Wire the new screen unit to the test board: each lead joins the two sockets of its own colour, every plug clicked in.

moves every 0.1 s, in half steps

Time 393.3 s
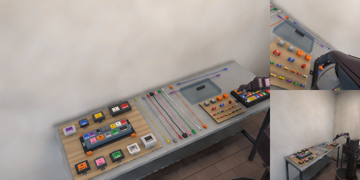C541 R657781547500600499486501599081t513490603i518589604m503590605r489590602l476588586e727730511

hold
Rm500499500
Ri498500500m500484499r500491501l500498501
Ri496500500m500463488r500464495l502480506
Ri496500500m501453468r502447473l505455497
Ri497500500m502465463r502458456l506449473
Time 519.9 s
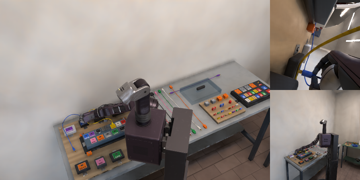C541 R390812543421539547443484419000t512530591i516544592m506538553r492536547l482536543e495769528

R501498498
R501492498
R501486498t504513493i503488492
R501486498t504509495i502492495
Rt503507496i501494496
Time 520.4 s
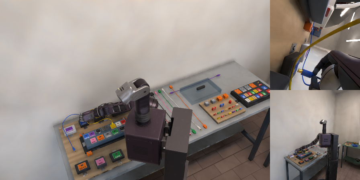C541 R390809543422540547443484419000t512530591i516543592m506538553r492536547l482536543e496768530

hold
hold
hold
hold
R497504503
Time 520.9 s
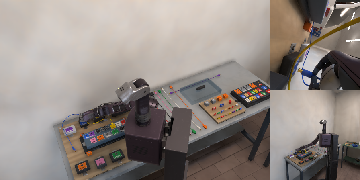C541 R390809543422540547443484419000t513530591i516543592m506538553r492536547l482536543e496768530

R494506506
R494504506
hold
R498500499
hold
hold
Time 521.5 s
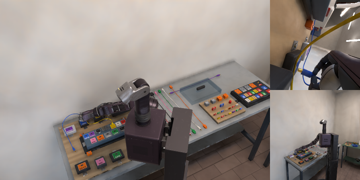C541 R389810544421540547443484419000t513530591i516543592m506538553r492536547l482536543e495768529

R499504497
R499508497
R501510496
R503510497
R508510494
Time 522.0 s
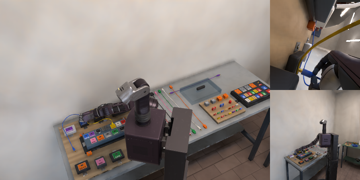C541 R389812544421540547443484419000t513530591i516543592m506538553r492536547l482536543e494769529

R508508494
R506508494t503508496
R503506497t503509496i502492495
Rt503511495i502491494
Rt504512494i502490493
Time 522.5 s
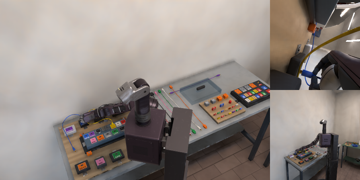C541 R390812543421540547443484419000t512530591i516543592m506538553r492536547l482536543e495769528

Rt504513493i503489492
Ri503488492
Rt504514493
R500508500499502497500
R498514499497502497500
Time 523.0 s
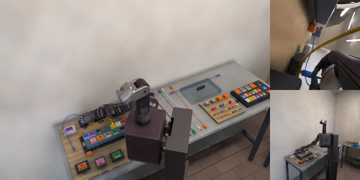C541 R390812543422540548443484420000t512530591i516543592m506538553r492536547l482536543e495769528

R498520499
R498522499
R500520500
hold
hold
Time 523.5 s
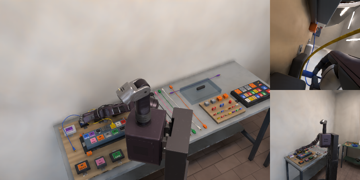C541 R389813543422541547443483420000t511531591i516544592m506538553r492536547l482536543e494770527

hold
hold
R500524500
R499530502
hold
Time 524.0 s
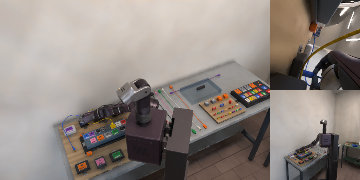C541 R389814543422540547443483420000t511531591i516544592m506538553r492536547l482536543e494770527

hold
R500530500499500496500
hold
hold
R499532502
R499534502
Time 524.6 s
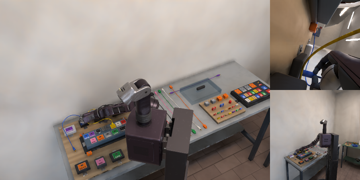C541 R389814543422540547443483420000t511531591i516544591m506538553r492536547l482536543e493770527

hold
hold
R499538502
R499540502
R499542502
hold
